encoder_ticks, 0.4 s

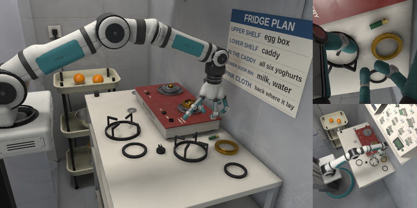R joints 0 59 52 0 69 68, 777 3 131, 0 0 -100, 37 -93 0, 36, tips 0 -32 134, 113 -37 129, 14 19 132, -13 18 133, -113 -36 129. Torso joints 697. Base. Camera 239 -820 626, 31 85 -42, 94 -33 2
2046,2717,2642,2047,2830,2827,36,0,-32,134,113,-37,129,14,19,132,-13,18,133,-113,-36,129,697,0,0,2048

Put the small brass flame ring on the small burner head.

2088,2719,2638,2047,2832,2865,26,0,-22,133,113,-37,129,12,17,133,-13,17,133,-113,-36,129,697,0,0,2048
